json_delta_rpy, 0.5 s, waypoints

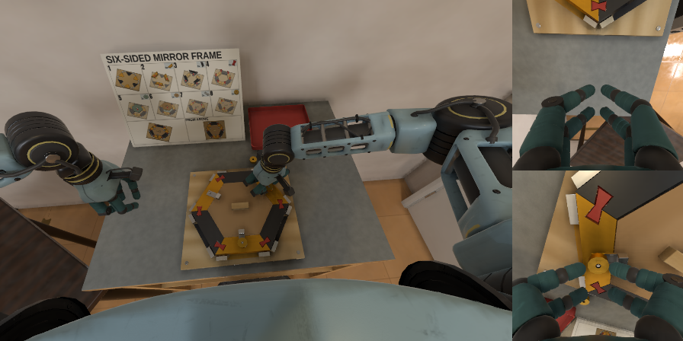R 412 -59 41, 13 7 -99, -51 86 0, 25, tips 18 -21 109, 19 21 109, -19 21 109, -19 -20 109. L 340 290 140, 0 0 -100, -100 -1 0, 7, tips 19 12 131, 19 -11 131, -19 -12 131, -19 11 131. Base. Head -5 58. Camera 122 -5 587, 53 -5 -85, -9 -100 0

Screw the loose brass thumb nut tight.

{"right": {"position": {"x": -20.4, "y": 10.1, "z": 0.2}, "rotation": {"roll": 0.3, "pitch": 0.1, "yaw": 67.1}, "grip": 0.22, "thumb": {"thumb_x": 0.0, "thumb_y": 0.0, "thumb_z": 0.1}, "index": {"index_x": 0.0, "index_y": -0.1, "index_z": 0.1}, "middle": {"middle_x": 0.0, "middle_y": -0.1, "middle_z": 0.3}, "ring": {"ring_x": 0.0, "ring_y": -0.2, "ring_z": 0.1}}, "left": {"position": {"x": 0.1, "y": 0.2, "z": -0.1}, "rotation": {"roll": 0.2, "pitch": 0.1, "yaw": -0.1}, "grip": 0.07, "thumb": {"thumb_x": 0.0, "thumb_y": -0.9, "thumb_z": -0.9}, "index": {"index_x": 0.0, "index_y": -0.4, "index_z": 0.1}, "middle": {"middle_x": 0.0, "middle_y": -0.4, "middle_z": 0.1}, "ring": {"ring_x": 0.0, "ring_y": 0.4, "ring_z": 0.1}}, "base": {"forward": 0.0, "left": -0.7, "turn_left": 0.0}}
